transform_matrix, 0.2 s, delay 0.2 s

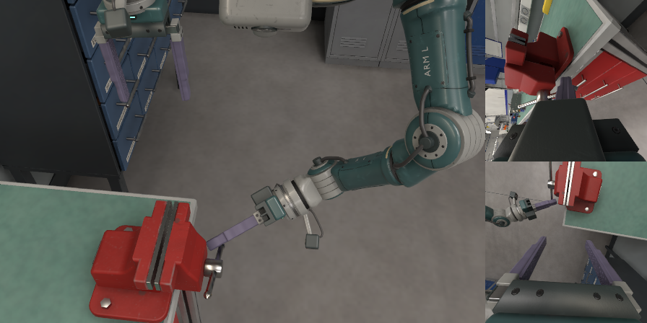R 346 39 1168, -1 10 -99, 75 -66 -7, 80. L 344 164 901, 88 -28 -39, -47 -34 -81, 0. Camera 559 511 1607, -40 -50 -77, -78 62 0
right matrix: 0.663 0.749 -0.005 0.346 0.745 -0.659 0.105 0.039 0.075 -0.073 -0.994 1.168; gripper: 0.080
left matrix: -0.096 -0.471 0.877 0.344 -0.895 -0.344 -0.283 0.164 0.435 -0.812 -0.389 0.901; gripper: 0.000

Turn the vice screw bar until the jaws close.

right matrix: 0.663 0.749 -0.006 0.346 0.745 -0.659 0.106 0.039 0.076 -0.074 -0.994 1.168
left matrix: -0.093 -0.481 0.872 0.386 -0.895 -0.343 -0.285 0.212 0.436 -0.807 -0.399 0.865
